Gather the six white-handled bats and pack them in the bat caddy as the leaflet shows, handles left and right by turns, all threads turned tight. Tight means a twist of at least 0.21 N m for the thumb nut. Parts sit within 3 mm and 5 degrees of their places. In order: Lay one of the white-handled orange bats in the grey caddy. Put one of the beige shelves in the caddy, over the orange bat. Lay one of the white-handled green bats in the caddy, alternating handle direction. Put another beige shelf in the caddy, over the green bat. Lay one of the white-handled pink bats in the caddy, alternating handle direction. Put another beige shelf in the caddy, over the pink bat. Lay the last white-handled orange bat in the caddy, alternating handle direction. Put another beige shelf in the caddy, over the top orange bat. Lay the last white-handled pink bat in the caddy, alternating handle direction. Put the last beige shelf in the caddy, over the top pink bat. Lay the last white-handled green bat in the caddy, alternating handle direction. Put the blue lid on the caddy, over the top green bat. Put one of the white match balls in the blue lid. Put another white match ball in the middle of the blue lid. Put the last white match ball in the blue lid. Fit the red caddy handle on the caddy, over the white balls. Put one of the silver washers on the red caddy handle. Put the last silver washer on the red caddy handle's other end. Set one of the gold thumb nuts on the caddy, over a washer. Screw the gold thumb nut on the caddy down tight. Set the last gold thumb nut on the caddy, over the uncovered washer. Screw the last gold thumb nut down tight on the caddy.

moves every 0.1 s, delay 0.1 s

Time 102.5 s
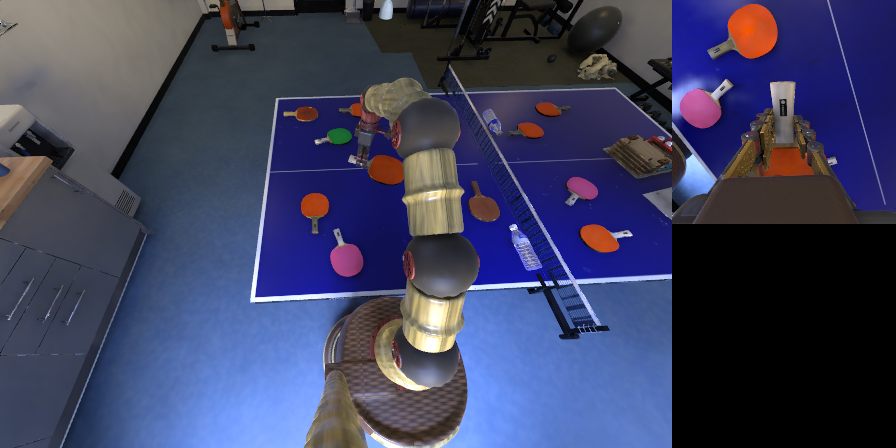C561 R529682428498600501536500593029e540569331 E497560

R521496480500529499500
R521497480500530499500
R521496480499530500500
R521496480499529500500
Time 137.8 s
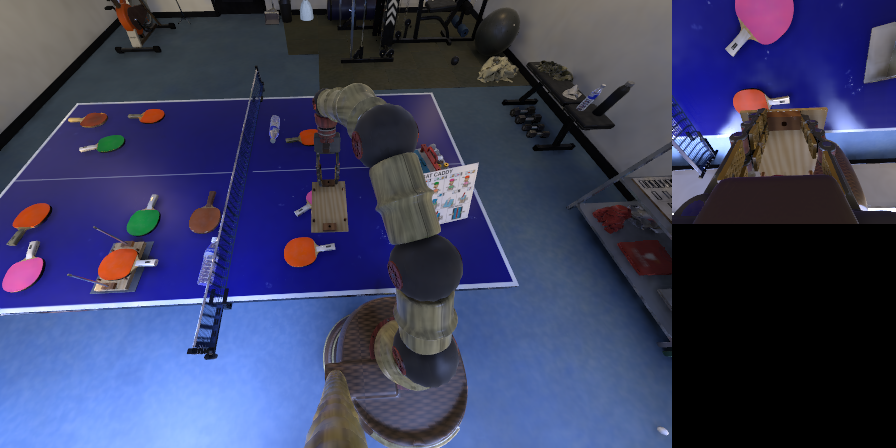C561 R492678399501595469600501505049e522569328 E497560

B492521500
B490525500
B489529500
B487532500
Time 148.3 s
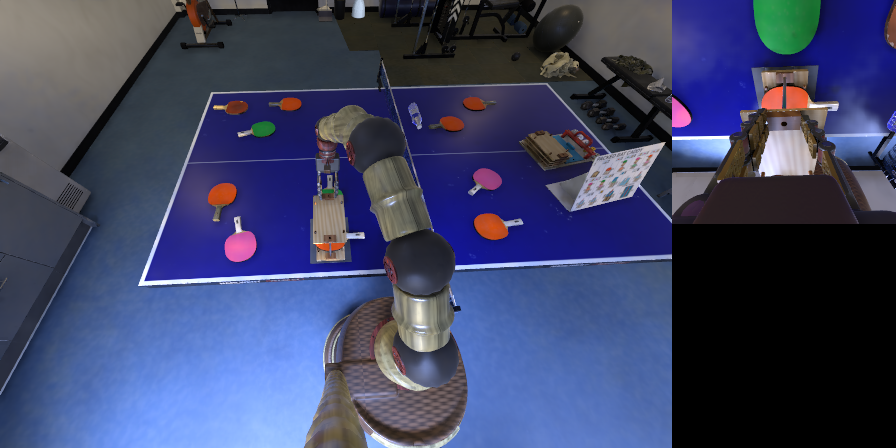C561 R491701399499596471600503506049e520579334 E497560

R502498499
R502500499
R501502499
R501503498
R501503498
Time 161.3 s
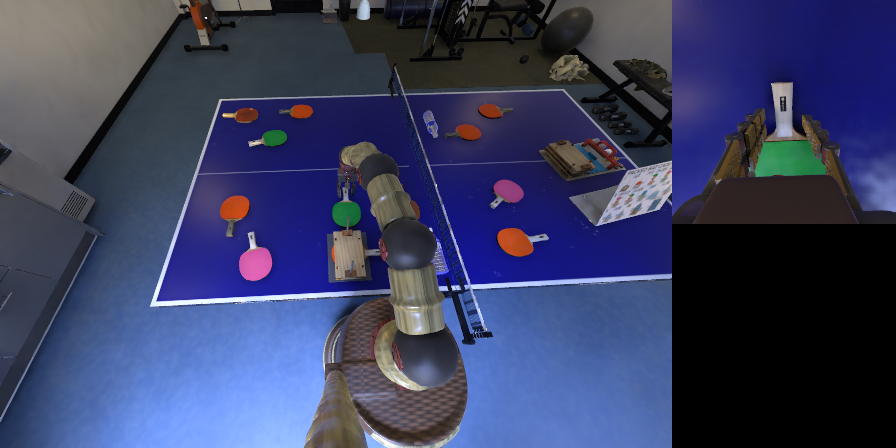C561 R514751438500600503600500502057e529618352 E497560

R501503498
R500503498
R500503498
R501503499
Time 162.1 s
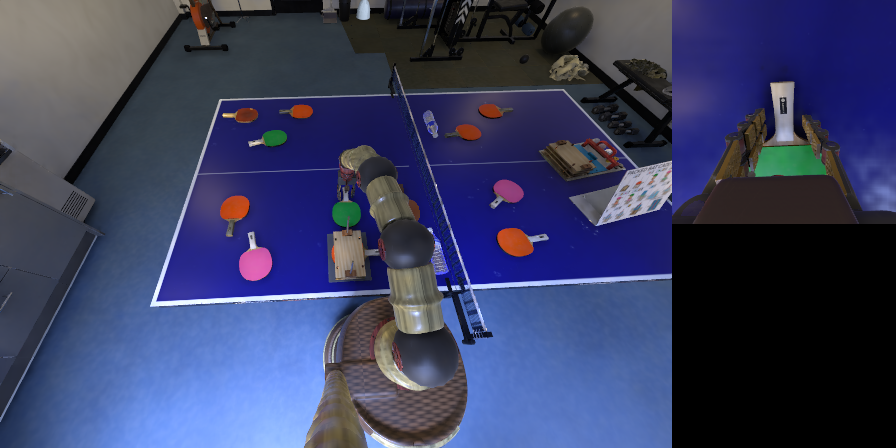C561 R513756438500600503600500502057e529621353 E497560

R501503499
R501503499
R501503499
R501503498
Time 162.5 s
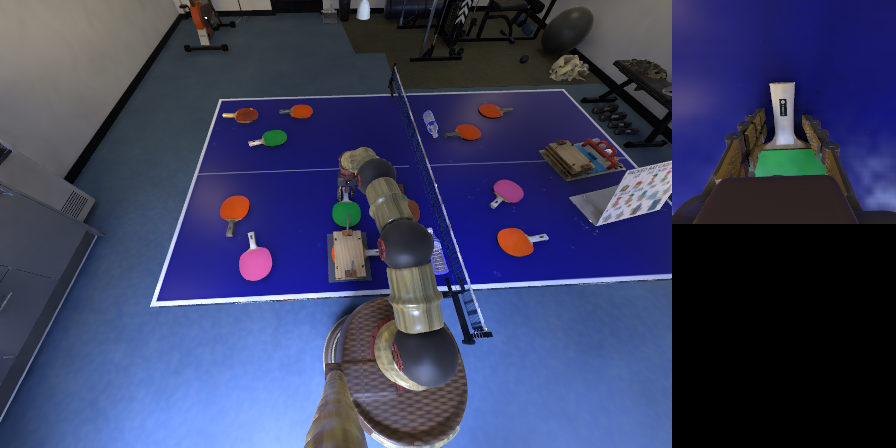C561 R513758438500600503600500502057e529623353 E497560

R501498499
hold
hold
hold
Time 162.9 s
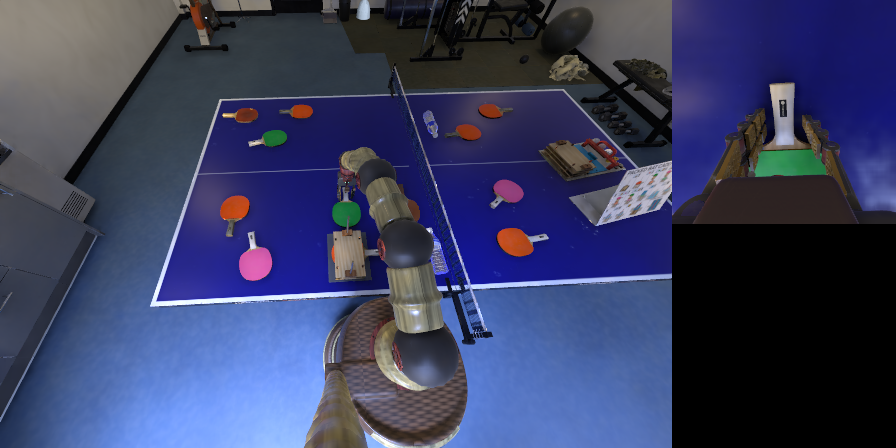C561 R513758438500600503600500502057e529624353 E497560

hold
hold
R501498498
R501497498500500500460
R501497498500500500460
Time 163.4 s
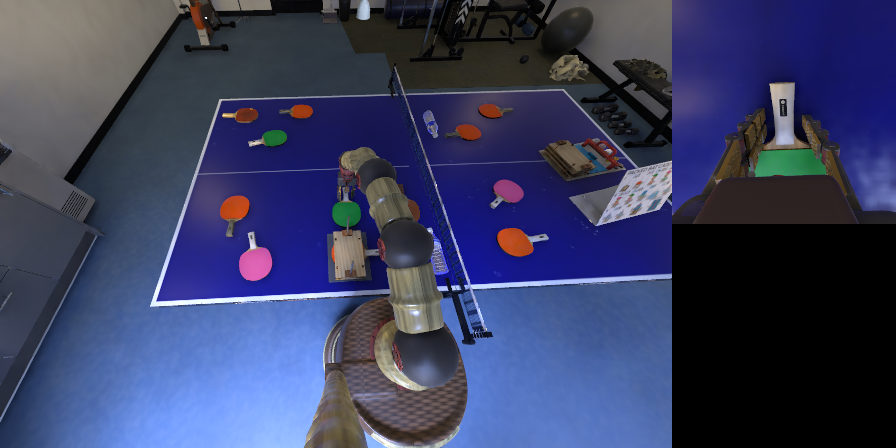C561 R513758438500600503600500502057e529623353 E497560

R501497499500500501460
hold
R501498499500500500460
R501498499500500500460
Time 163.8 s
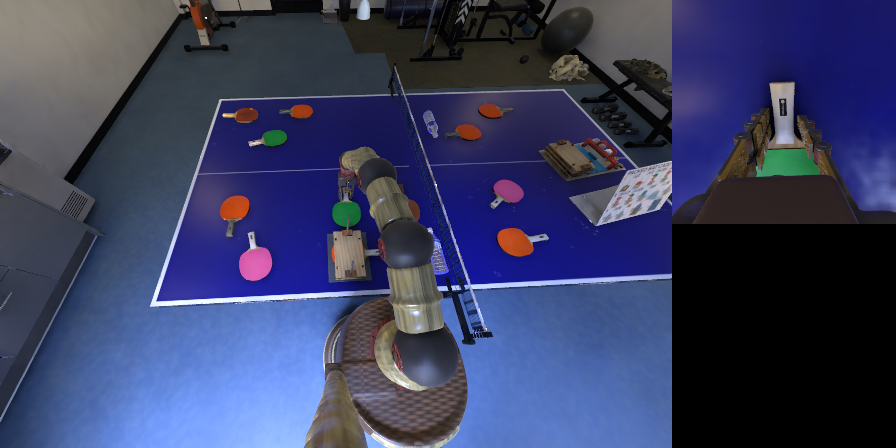C561 R514758438499600502600500502038e529623353 E497560

R500498499500500500467
hold
hold
R501498499
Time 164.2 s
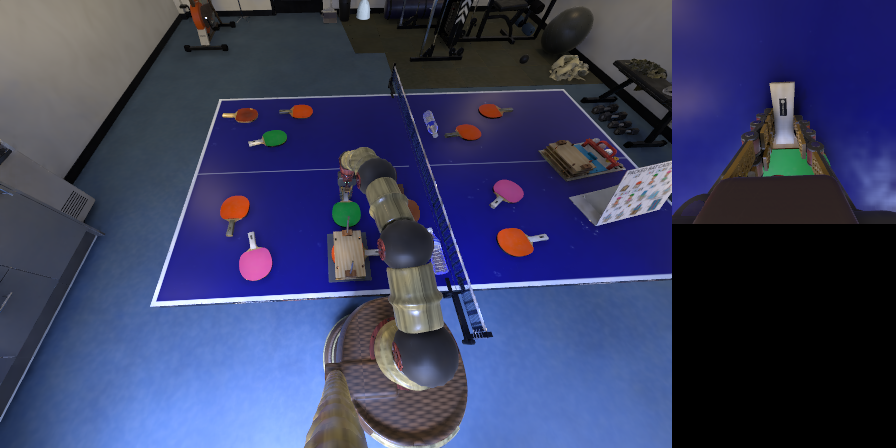C561 R513758438500600502600500502029e529623353 E497560

hold
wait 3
R501495499
R501491499
R501488499
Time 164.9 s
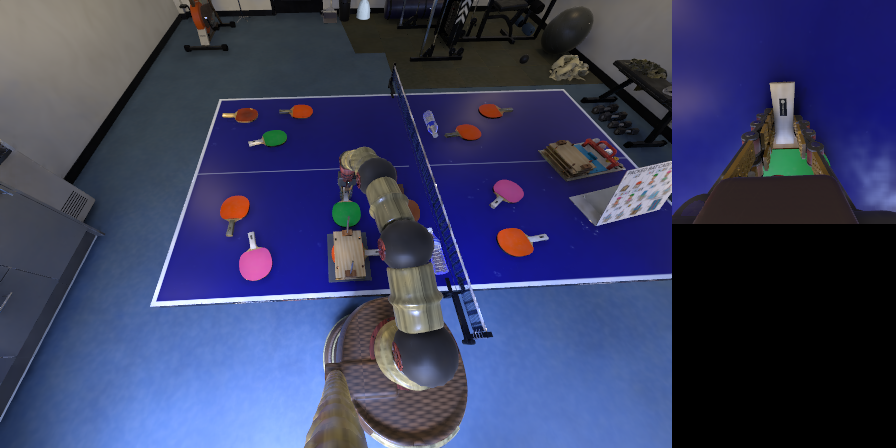C561 R513757438500600502600500502029e529623353 E497560

R501485498
R501482498
R501478499
R501473499
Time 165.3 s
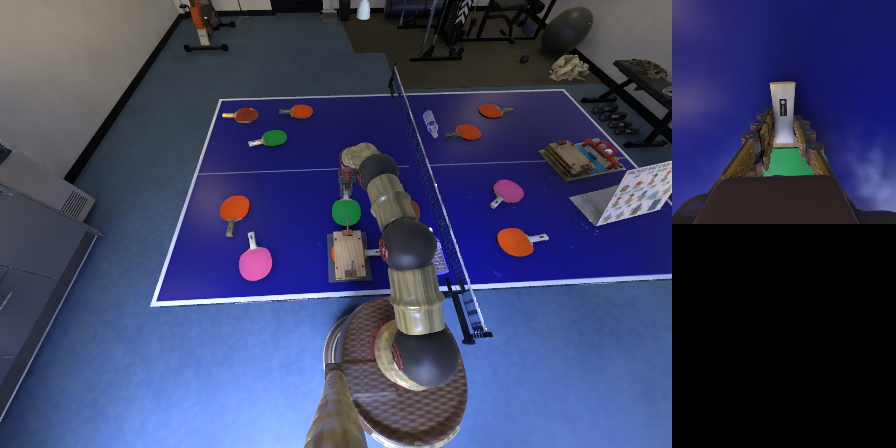C561 R514751438500600503600500502029e529618352 E497560

R501468499
R501462499
R500456499
R501450499
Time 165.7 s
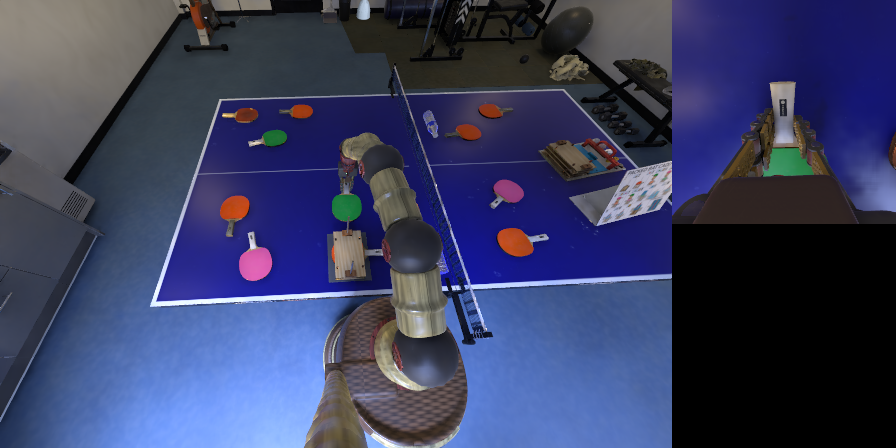C561 R514737438500600503600500502029e529609350 E497560

R501446499
R501444498
R501443498
R501445499
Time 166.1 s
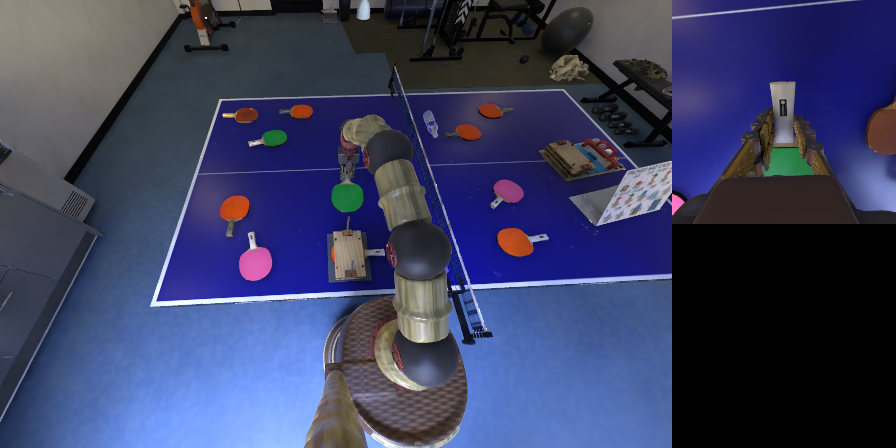C561 R513715438500600503600500502029e530594345 E497560

R501447499
R500452497499498500500
R499458493499497500500
R498465489499495500500
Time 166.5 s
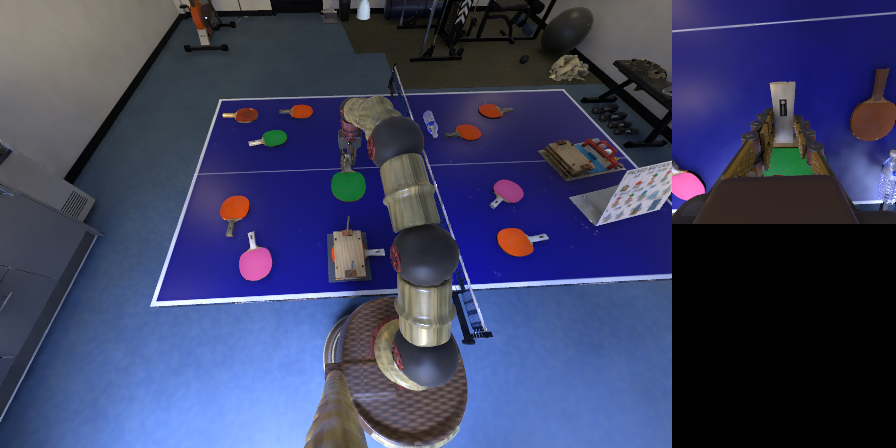C561 R513694437500600503600500504029e531583340 E497560

R497471485499493500500
R496479481499491500500
R495485477499489500500
R493490472499486500500
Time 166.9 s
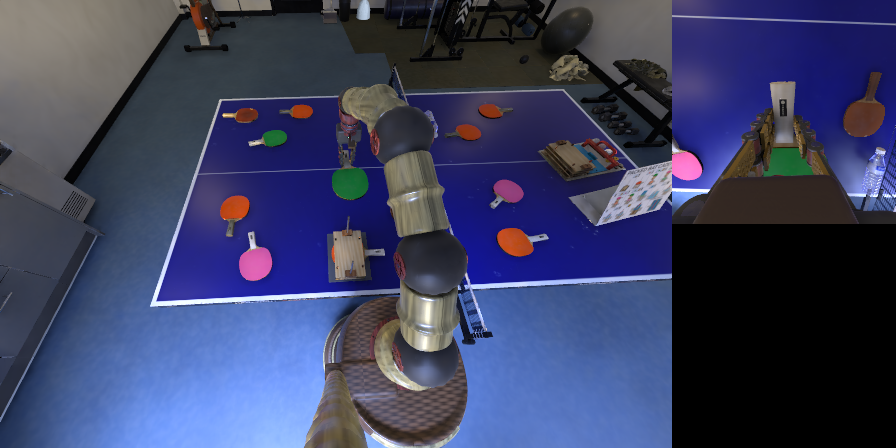C561 R511684431499600503599500516029e531574333 E497560

R492493467499484500500
R491495463499482500500
R490495459498480500500
R488495456498478500500
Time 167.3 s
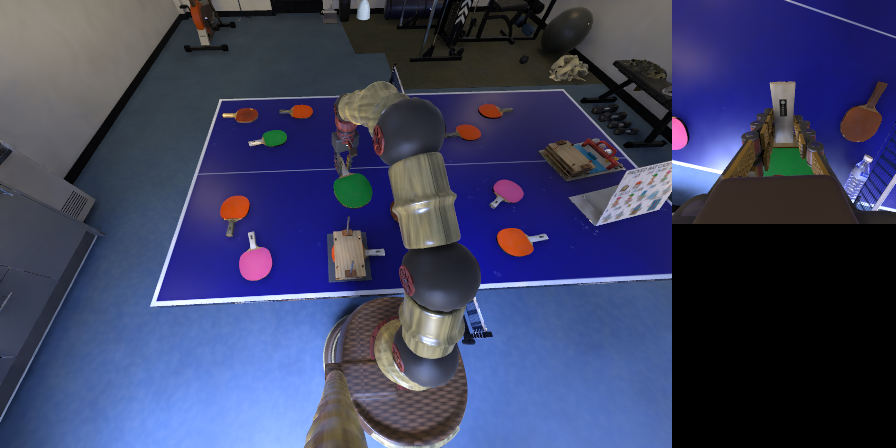C561 R507682417499600503592500540029e530564324 E497560

R487495453498477499500
R487495449498475499500
R486495447499474500500
R486495448499474500500
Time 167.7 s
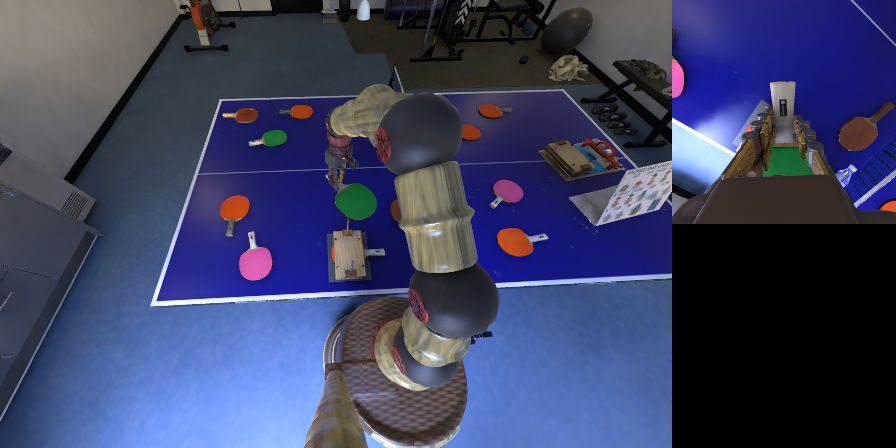C561 R501681396499600502571499570029e529555311 E497560

R487495449498474499500
R487496452498476499500
R488496456498478499500
R490496460498480499500
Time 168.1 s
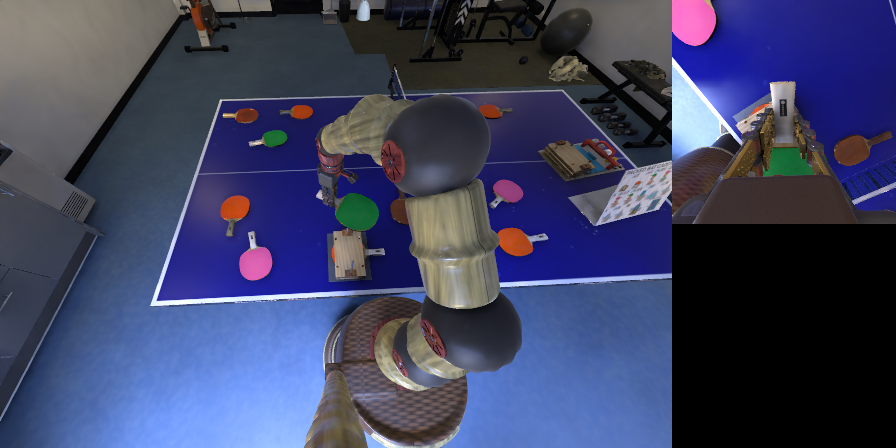C560 R495680376499600501540499592029e528547298 E497560

R491496464499481500500
R491496468499483500500
R493496470499486500500
R494496474499488499500
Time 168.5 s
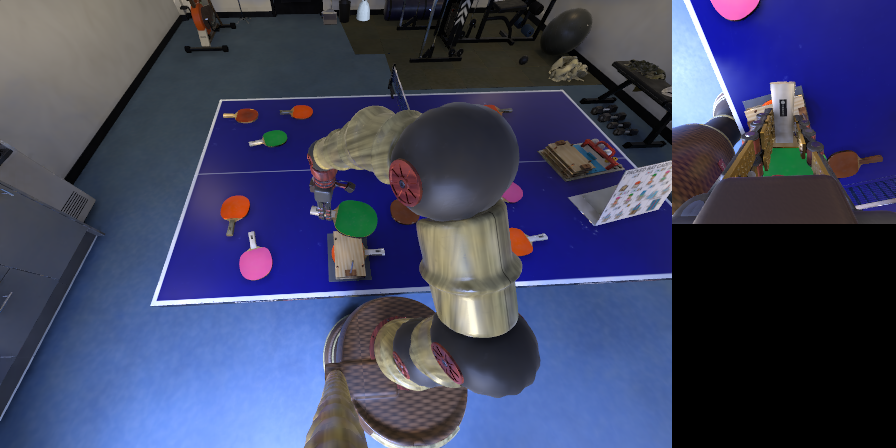C560 R490679361499600501514499599029e528543288 E497560

R495497478499489499500
R496497483499491500500
R497497486500493500500
R499497490500495500500
